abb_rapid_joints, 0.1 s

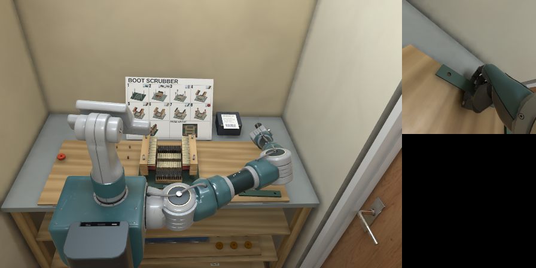R joints 95 67 -122 67 63 -69 102, 519 -620 12, 0 0 -100, 0 -100 0, 12, tips 18 29 107, 17 67 106, 6 44 69, -10 40 62, -21 40 56. Torso joints 682. Base. Camera -424 -153 996, 76 -9 -64, -6 -100 7
MoveAbsJ [95.3,67.1,-122.1,66.7,63.2,-68.7,102.2], vmax, fine, tool0;
g_MoveTo 11.7;
Set_thumb [17.5,28.8,106.9];
Set_index [17.4,67.2,105.6];
Set_middle [6.1,43.7,69.5];
Set_ring [-9.7,40.3,61.6];
Set_little [-20.9,39.9,56.0];
Set_torso [682.4];
Set_base [0.0,0.0,0.0];

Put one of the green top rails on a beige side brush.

MoveAbsJ [97.3,68.0,-121.3,67.8,62.6,-70.9,101.1], vmax, fine, tool0;
g_MoveTo 0.0;
Set_thumb [19.5,50.8,94.3];
Set_index [21.6,47.3,95.8];
Set_middle [6.1,43.7,66.5];
Set_ring [-9.8,40.3,59.8];
Set_little [-20.4,39.5,54.7];
Set_base [-0.1,0.1,0.0];
